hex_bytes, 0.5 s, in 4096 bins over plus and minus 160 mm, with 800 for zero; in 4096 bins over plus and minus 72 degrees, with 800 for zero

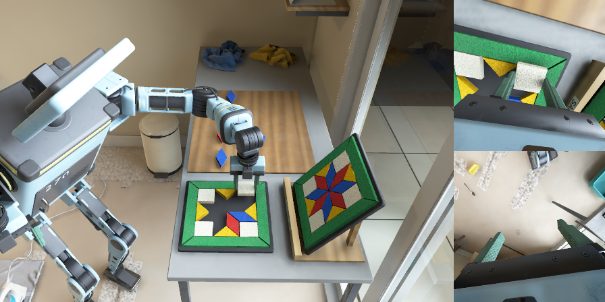R -477 737 461, 0 100 0, 67 0 75, 110. L 68 932 863, -1 100 0, 100 1 -2, 56. Base. Camera 988, 0 67 74, 100 0 0

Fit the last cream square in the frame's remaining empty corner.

8008008008008008000007688238648008008008C0800800800
